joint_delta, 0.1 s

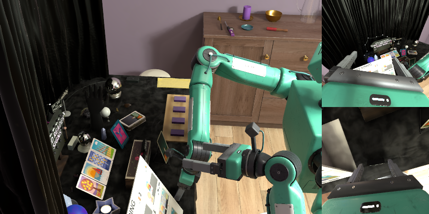R joints 107 2 -118 100 -94 65 107, 536 72 788, 28 -4 -96, -15 -99 0, 75. L joints 51 62 7 132 -104 80 10, 493 338 1215, 90 -38 -22, -43 -86 -28, 110. Torso joints 495. Base. Camera 532 1035 1857, 6 -81 -58, -100 -8 0

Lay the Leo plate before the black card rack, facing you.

R489497488491499484497500 L499500501500500500500500 B500500500
